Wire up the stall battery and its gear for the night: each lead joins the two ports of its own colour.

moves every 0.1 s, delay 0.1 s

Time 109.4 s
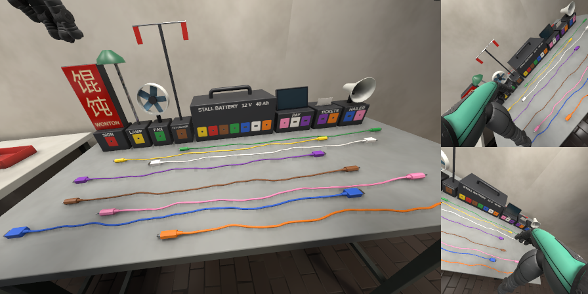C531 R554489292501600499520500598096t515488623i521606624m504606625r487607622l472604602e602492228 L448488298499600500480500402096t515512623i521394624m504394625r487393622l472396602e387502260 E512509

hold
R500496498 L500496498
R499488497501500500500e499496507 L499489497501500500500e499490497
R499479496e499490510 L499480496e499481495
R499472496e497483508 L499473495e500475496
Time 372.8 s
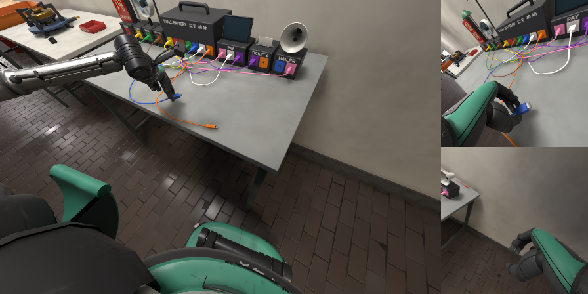C557 R616507268500600500559500581024t515527624i524566625m506566625r490540566l479539559e619519191 L447583362507599509546505411009t514468624i523441625m506446624r490458556l478459551e385527288 E521546

L493487498500467501500e518485523
L492487499500467501500e519485521
L492486499500468501500e520487520
L492487499500468501500e520489519
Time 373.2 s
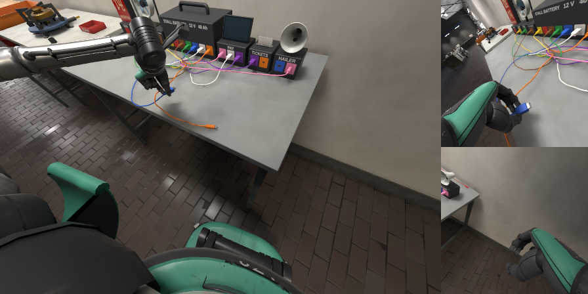C557 R616507268500600500559500581024t515527624i524566625m506566625r490540566l479539559e619519191 L443578362501599512581506441009t514468624i523441625m506446624r490457556l478458551e392522296 E521546

L491488499500467501500
L491489499500467501500
L491489499500468500500e518492514
Re500500500 L491490499500468500500e519483511
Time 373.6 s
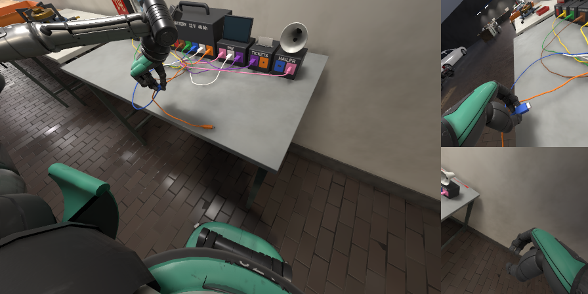C557 R616507268500600500559500581024t515527624i524566625m506566625r490540566l479539559e619519190 L440573362495599512599507484009t514468624i523441625m506446624r490457556l478458551e400519302 E521546

L490489500500470501500e518476507
L493492500500481501500e513481504
L497496500500492500500
hold
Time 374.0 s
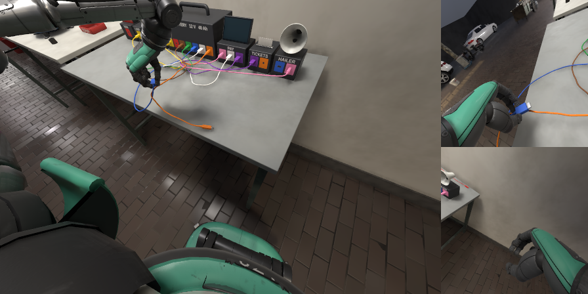C557 R616508268500600500559500581024t515527624i524566625m506566625r490540566l479539559e619519191 L436570362491599510598507519009t514468624i523441625m506446624r490457556l478458551e405512305 E521546

hold
hold
hold
B500500493
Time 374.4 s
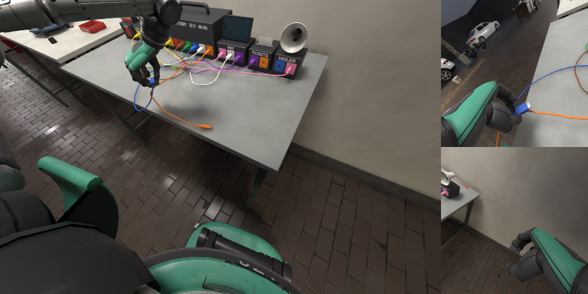C557 R616507268500600500559500581024t515527624i524566625m506566625r490540566l479539559e619519191 L436569362491599510598507519009t514468624i523441625m506446624r490457556l478458551e405512305 E521546

B500500481
B500500466
B501500453
B501500442
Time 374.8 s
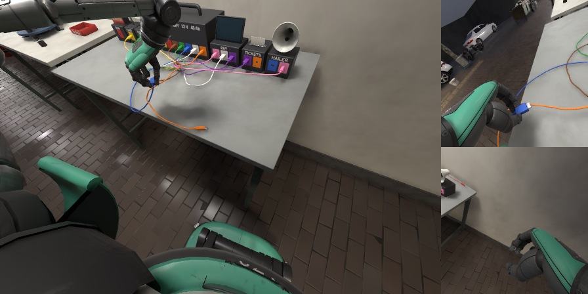C557 R616507268500600500559500581024t515527624i524566625m506566625r490540566l479539559e619519188 L436570362491599510598507519009t514468624i523441625m506446624r490457556l478458551e407512306 E521546

B501500433
B501500427
B501501423
B501501422
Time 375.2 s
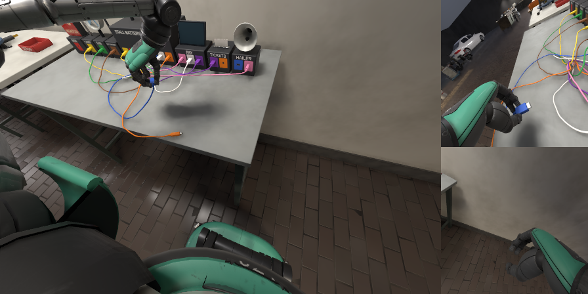C557 R616507268500600500559500581024t515527624i524566625m506566625r490540566l479539559e619519187 L436570362491599509598507519009t514468624i523441625m506446624r490457556l478458551e408512307 E521546

B501500424
B501500429
B501500437
B501500447
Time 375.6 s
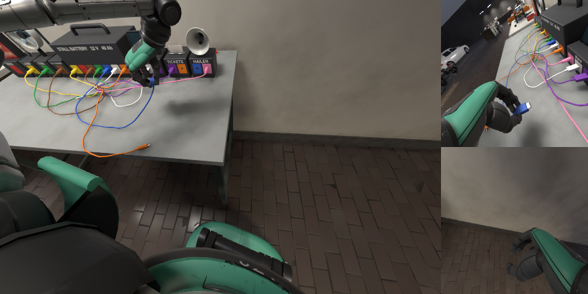C557 R616507268500600500559500581024t515527624i524566625m506566625r490540566l479539559e619519188 L436569362491599509598507519009t514468624i523441625m506446624r490457556l478458551e407512306 E521546

B500500459
B500500472
B500500487
hold
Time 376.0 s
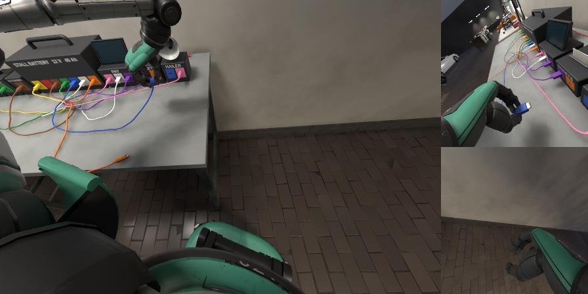C557 R616507268500600500559500581024t515527624i524566625m506566625r490540566l479539559e619519191 L436569362491599509598507519009t514468624i523441625m506446624r490457556l478458551e405512305 E521546

hold
L500500500
hold
hold
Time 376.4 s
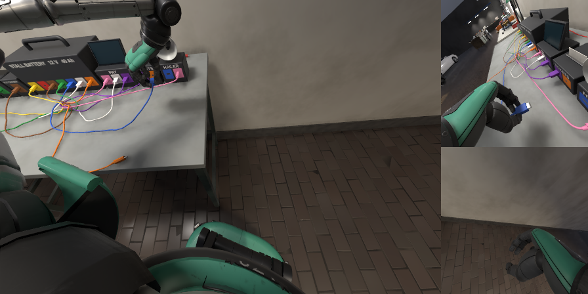C557 R616507268500600500559500581024t515527624i524566625m506566625r490540566l479539559e619519191 L436570362491599510598507519009t514468624i523441625m506446624r490457556l478458551e405512305 E521546

L503507503
L506516507500501500500
L506525512
L504528515501502499500
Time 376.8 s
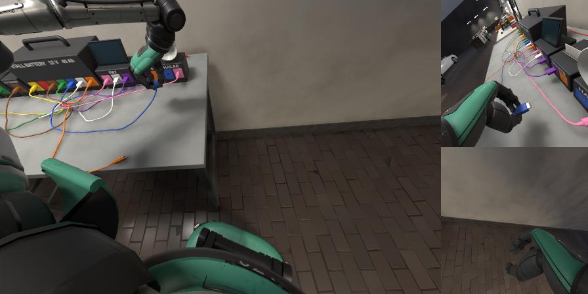C557 R616507268500600500559500581024t515527624i524566625m506566625r490540566l479539559e619519191 L438576364491599509598507518009t514468624i523441625m506446624r490457556l478458551e408513307 E521546

L502525516
L500518515
L500509509
hold
